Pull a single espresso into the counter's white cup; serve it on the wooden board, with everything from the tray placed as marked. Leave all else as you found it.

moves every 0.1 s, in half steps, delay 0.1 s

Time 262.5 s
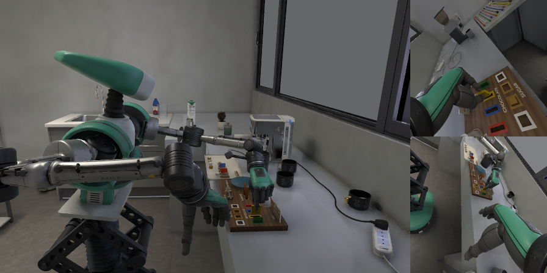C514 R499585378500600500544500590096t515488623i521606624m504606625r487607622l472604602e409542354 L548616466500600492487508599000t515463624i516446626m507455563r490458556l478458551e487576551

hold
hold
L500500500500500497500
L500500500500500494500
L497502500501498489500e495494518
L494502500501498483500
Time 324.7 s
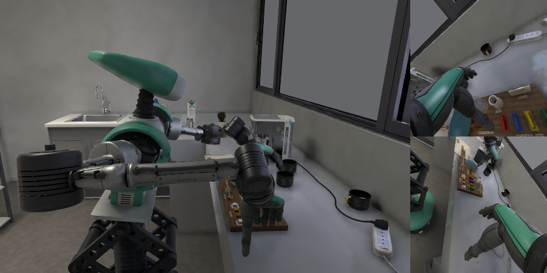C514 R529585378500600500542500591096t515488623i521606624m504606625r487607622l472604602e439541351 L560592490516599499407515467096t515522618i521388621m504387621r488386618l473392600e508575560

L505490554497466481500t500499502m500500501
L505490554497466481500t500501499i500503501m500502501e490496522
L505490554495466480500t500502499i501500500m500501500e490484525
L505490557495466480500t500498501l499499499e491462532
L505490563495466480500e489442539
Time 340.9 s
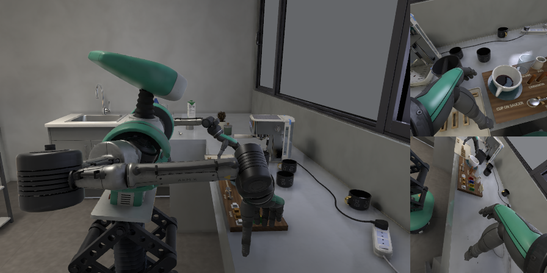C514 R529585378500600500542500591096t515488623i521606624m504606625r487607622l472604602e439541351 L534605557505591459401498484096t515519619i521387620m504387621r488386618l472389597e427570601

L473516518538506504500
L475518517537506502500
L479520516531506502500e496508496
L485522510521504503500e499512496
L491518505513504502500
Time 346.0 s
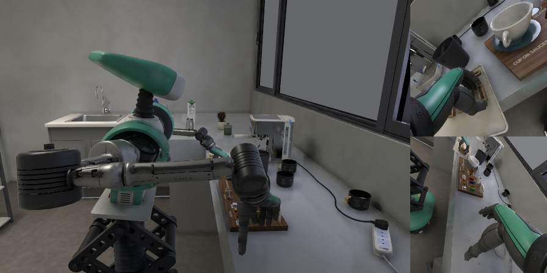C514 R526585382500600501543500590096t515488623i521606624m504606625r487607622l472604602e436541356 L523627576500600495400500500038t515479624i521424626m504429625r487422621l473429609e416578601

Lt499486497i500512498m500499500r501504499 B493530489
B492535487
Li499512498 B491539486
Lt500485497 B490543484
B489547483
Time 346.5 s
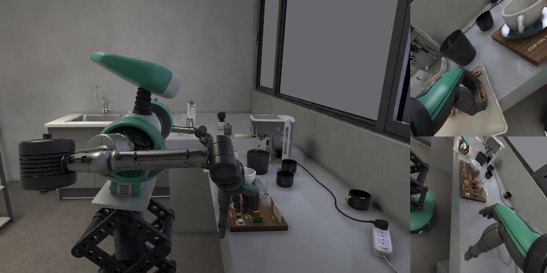C514 R516585396500600500547500588096t515488623i521606624m504606625r487607622l472604602e424541374 L521627590500600495400500505038t515480624i521424626m504428625r488422621l473429609e416578620

B489550481
B488553481
B488554480
Lt500484497r500504500 B488556480
B488557479
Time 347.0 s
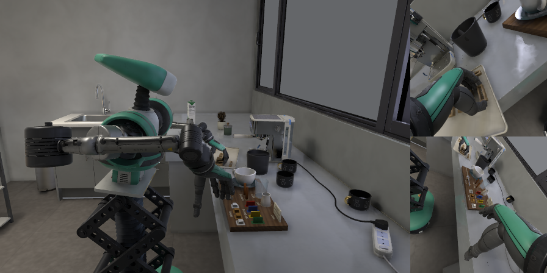C514 R502585417500600500553500585096t515488623i521606624m504606625r487607622l472604602e409541402 L521627611500600495401501512038t515480624i521424626m504428625r488422621l473429609e418578648

B487557479
B487556479
B488555480
B488554481
B488551481
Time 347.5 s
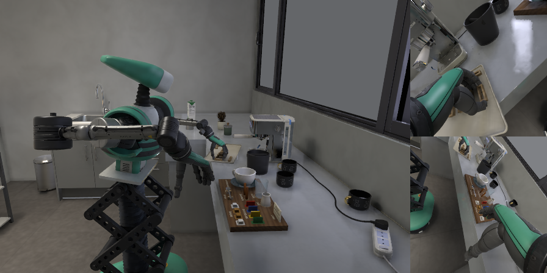C514 R489585441500600500559500581096t515488623i521606624m504606625r487607622l472604602e395541432 L522627633500600495402501519038t515480624i521424626m504428625r488422622l473429609e422578677

B489549482
B490545483
B491542485
B492537486
B493533488
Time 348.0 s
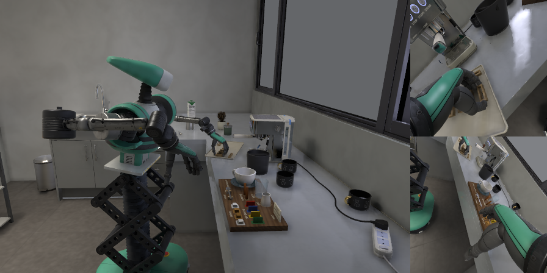C514 R480585461500600500564500577096t515488623i521606624m504606625r487607622l472604602e386541457 L524627650499600495403501525038t515480624i521424626m504428625r488422622l473429609e427578700

B493527490
B494522492
Lt501484497r499504499 B496516494
B498511496
hold
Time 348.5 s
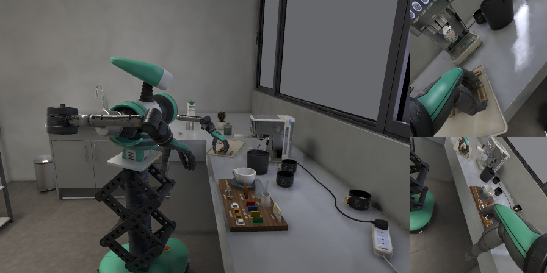C514 R476585470500600500566500575096t515488623i521606624m504606625r487607622l472604602e382541469 L525627658499600495404501528038t515480624i521424626m504428625r488422621l473429609e430578710

hold
hold
hold
hold
hold
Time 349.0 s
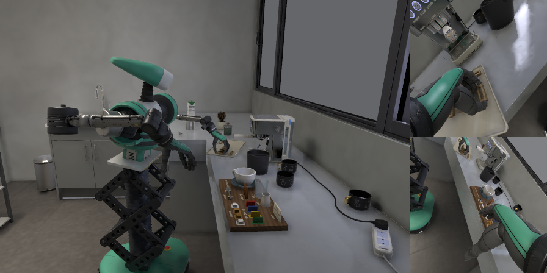C514 R476585469500600500566500575096t515488623i521606624m504606625r487607622l472604602e382541469 L526627657499600495404500528038t515480624i521424626m503428624r487422621l473429609e430578710

B500501500
L500500500 B500507498
B500516495
B501527492
B501536490
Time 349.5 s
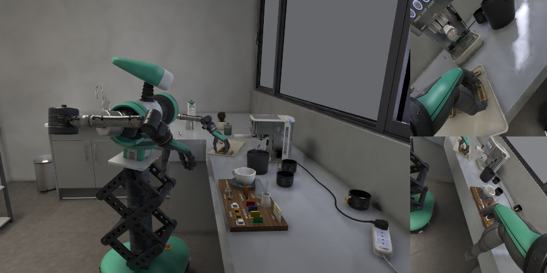C514 R475586473500600501567499574096t515488623i521606624m504606625r487607622l472604602e382541475 L527627661499600496404500529038t515480624i521424626m503428624r487422621l473429609e432578716

B501544488
B501551486
B501555485
Lt500483496i499513497m501500500 B502558484
Lt500484497i499513498 B502560483
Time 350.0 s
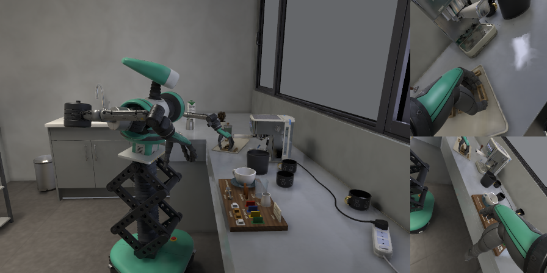C514 R476585497500600500570500571096t515488623i521606624m504606625r487607622l472604602e382541503 L537627682499600495406501534038t516480624i521424626m504428624r487422621l473429609e445578740

B502560483
Lt500481495i499514497 B501558484
Lt500484496i499513497 B501554485
Lr501504500 B501548487
Lt500483496 B501541489
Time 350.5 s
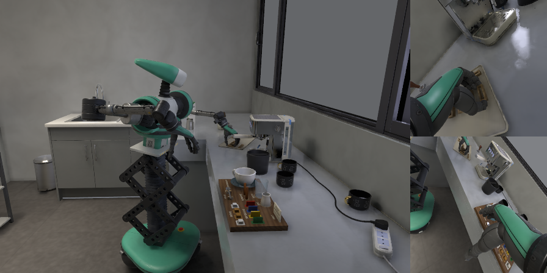C514 R477585521500600500574500567096t515488623i521606624m504606625r487607622l472604602e383541528 L548627702499600495408501539038t516480624i521424625m504429624r487422621l473429609e457578762

Lt500481496i499514498 B501533491
Lt500478494i499516497m501501500r500504499 B501524493
Lt500479495i499515497m501500500 B500514496
Lt500477494i499517496m501501500r500505499
Lt500474493i499518496m501502500
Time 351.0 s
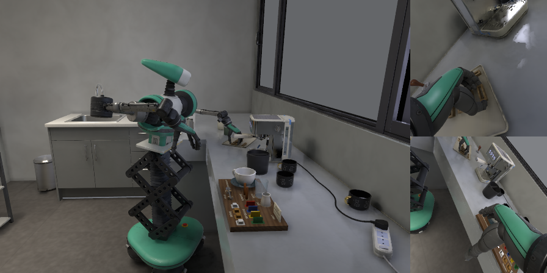C514 R478585532500600500576500565096t515488623i521606624m504606625r487607622l472604602e385541544 L554627711499600495409501541038t516479624i521424625m504429624r488422621l473429609e466578776

Lt500475493
Lt500482496i500514497m501499500r500504500
hold
Lt500483496
Lt500480495
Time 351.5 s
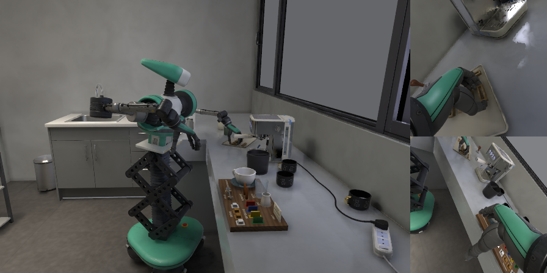C514 R478585531500600500576500565096t515488623i521606624m504606625r487607622l472604602e385541544 L554627711499600495409501541038t515480624i521424625m504428624r488422622l473429609e466578776

Lt500481496
hold
Lt500478495i499516497m500501500r500505499
Lt501476493i499517496m500502500
L501500504t500481496i499514498m500500501
L504500510t500483496r500504499
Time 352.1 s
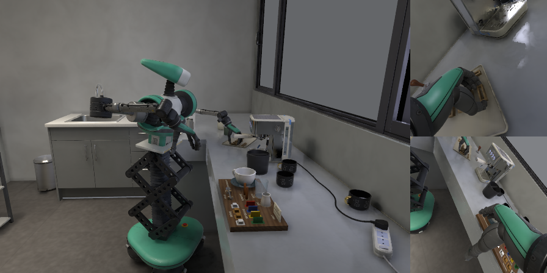C514 R478585531500600500576500565096t515488623i521606624m504606625r487607622l472604602e385541544 L554627711499600495409501541038t515479624i521424625m504429625r488422621l473429609e466578776

L507500520
L514500531t500484496i499513497m501499500e493512495
L520500544500498500500t500484497e488524492
L525500552t500485497i499512498e492518494
L531500561500498500500t500482496i499513498e497510497
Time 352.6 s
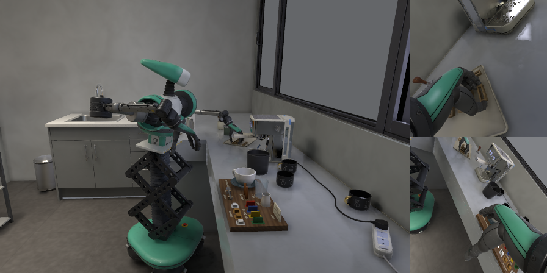C514 R478585531500600500576500565096t515488623i521606624m504606625r487607622l472604602e385541544 L558627719498600495409501540039t515480624i521425625m504428625r488422621l473429609e464581775

L533500567500496500500e501502499
L536500570500496500500t500480495i499514497m501500500r500504500
L536500570500496500500t501477495i499516497m500501500
L537500569501494499500t501475493i499517496m500502499
L537500569501494499500r500505499
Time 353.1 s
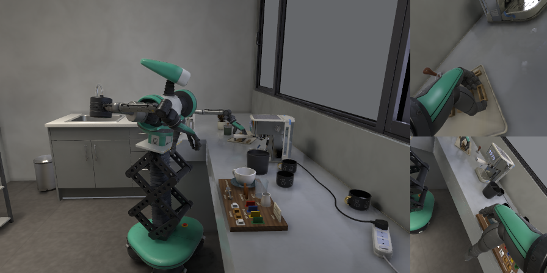C514 R478585531500600500576500565096t515488623i521606624m504606625r487607622l472604602e385541544 L567627737499600495407501537038t515479624i521424626m504429625r488421622l473429609e465582775

L537500569500494500500t502476494m501501500
L536500570500494500500
L533500570501494501500e522486504
L533500570501494499500e522484504
L533500570501494499500t502478494i499516497
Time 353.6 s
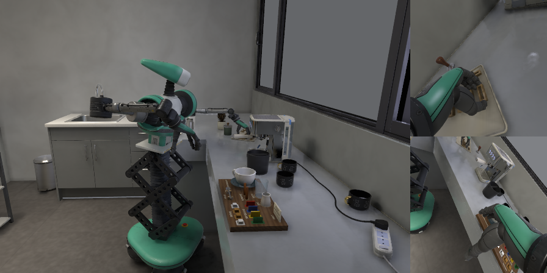C514 R478585531500600500576500565096t515488623i521606624m504606625r487607622l472604602e385542544 L576627755499600494406501533038t515479624i521425625m504429625r488422621l473429609e471579776

L531500571500494500500
L530500573500494500500
L528500574500492500500
L526500574501492499500
L523500574503492500500t501479495
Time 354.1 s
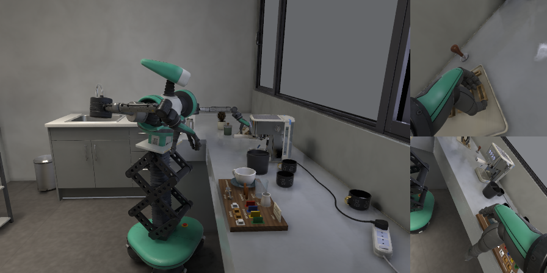C514 R478585531500600500576500565096t515488623i521606624m504606625r487607622l472604602e385541544 L584627773499600494404501527038t515479624i521424626m504429625r488422621l473429609e478576775

L523500574501494501500e533470498
L521500575500494500500e538464498
L518500575500494500500
L516502575500494500500
L510500566503494500500i500516497
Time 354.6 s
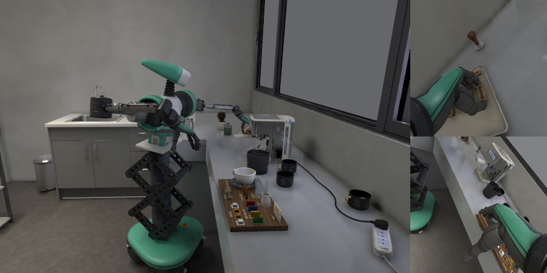C514 R478585531500600500576500565096t515488623i521606624m504606625r487607622l472604602e385542544 L589627790499600493403501523038t515479624i521424626m504429625r488422621l473429609e486570775

L505500554503494500500e543438488
L502500547500494500500
L502498547503494500500
L506496540
L508496530
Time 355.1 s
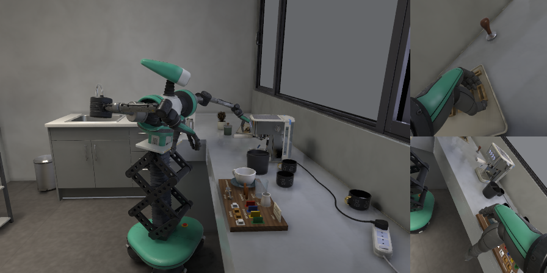C514 R478585531500600500576500565096t515488623i521606624m504606625r487607622l472604602e385541544 L590627803500600494402501519038t515480624i522425626m504429625r488422621l473429609e499556771

L505500520499498499500
L499500514t501482496i499514497m500499500r500504500
L498498507500498500500t501480495i499515497m501500500
hold
Lt501479495m500501500
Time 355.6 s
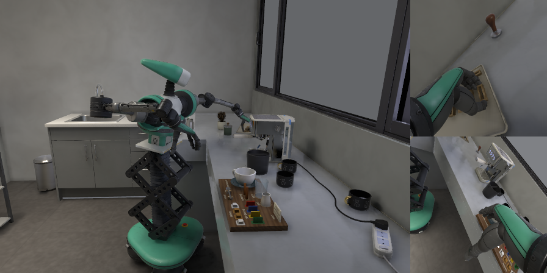C514 R478585531500600500576500565096t515488623i521606624m504606625r487607622l472604602e385541544 L591627807500600494402502518038t515479624i522424626m504428625r488421622l473429609e505558767

L499498501r500505499
hold
Lt501487498i499509499r500503500
Lt500498500i500502500m501500500r500501500
Lt500501500i500499500m500499500r500499500l500499500
Lt500501500i500499500m500498500r500498500l500498500
Lt500501500i500498500m500497500r500497500l500497500
L499500499t500502500i500498500m500496500r500497500l500497500
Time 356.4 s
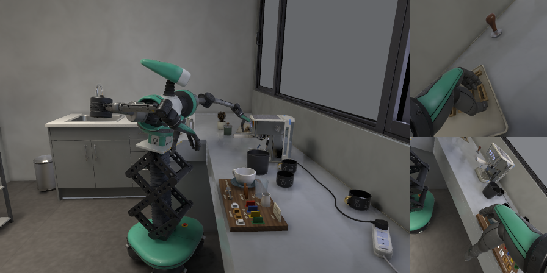C514 R478585531500600500576500565096t515488623i521606624m504606625r487607622l472604602e385541544 L591627807500600494402501518042t515482624i522422626m504427625r488420622l473428609e505558767

Lt500507500i500493500m500491500r500493500l500489500
Lt500509500i500492500m500487500r500493500l500489500
Lt500507500i500496499m500491500r500496500
Lm500497500r500501500l500496500
Li499501500r500503500l500497500
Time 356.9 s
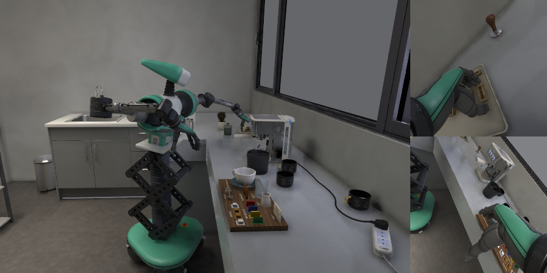C514 R478585531500600500576500565096t515488623i521606624m504606625r487607622l472604602e385541544 L591627807500600494402501518060t515490625i522416625m504415625r488413622l473415609e504558767

hold
L500494500
L500480500
L499464496
L496448487
L493442477499500501500
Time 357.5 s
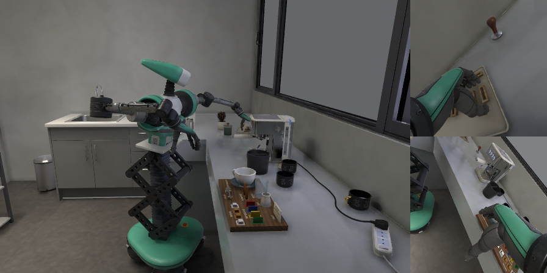C514 R478585531500600500576500565096t515488623i521606624m504606625r487607622l472604602e385541544 L591623807500600494402501518060t515491624i521416626m504416625r488415622l473413609e502557769

L492442464
L491442457e444548521
L487438453e448544514
L480436445
L477440435
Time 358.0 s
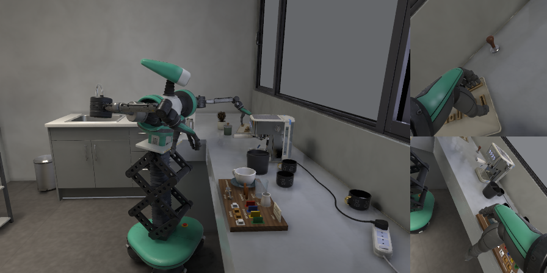C514 R478585531500600500576500565096t515488623i521606624m504606625r487607622l472604602e385541544 L587606796500600494402501518060t515491624i521416626m504416625r488415622l473413609e486567775

L473444430500500500500
L467454427
L466458423
L466464423
L467466427e474512501
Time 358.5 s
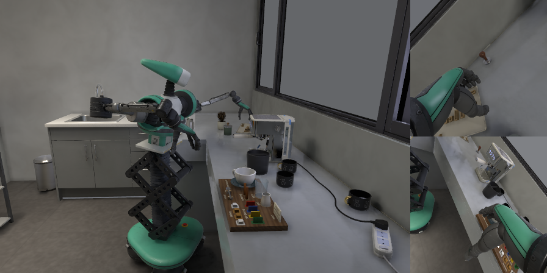C514 R478585531500600500576500565096t515488623i521606624m504606625r487607622l472604602e385541544 L580594780500600495401501517060t515491624i521416626m504416625r488415622l473413609e479574776

L474474440
L482482459
L491492478
L496496493
L499500499500500500500
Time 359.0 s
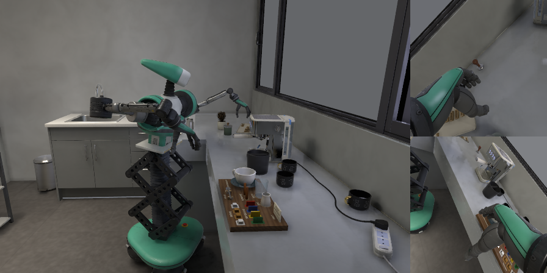C514 R478585531500600500576500565096t515488623i521606624m504606625r487607622l472604602e385541544 L574588767500600495401501517060t515491624i521416626m504416625r488415622l473413609e475576776

L500500500
hold
hold
hold
hold
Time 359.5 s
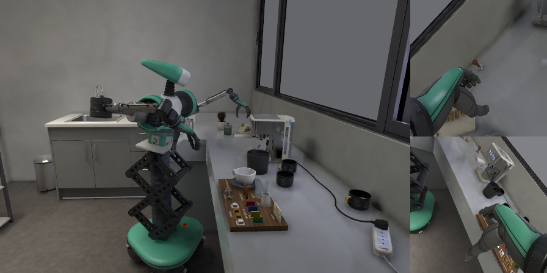C514 R478585531500600500576500565096t515488623i521606624m504606625r487607622l472604602e385541544 L574588767500600495401501517060t515491624i521416626m504416625r488415622l473413609e474576776

hold
hold
hold
hold
hold
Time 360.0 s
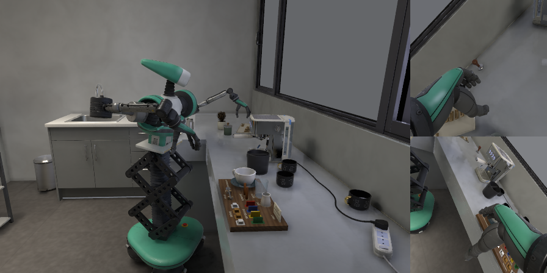C514 R478585531500600500576500565096t515488623i521606624m504606625r487607622l472604602e385541544 L574588767500600495401501517060t515491624i521416626m504416625r488415622l473413609e474576776

done
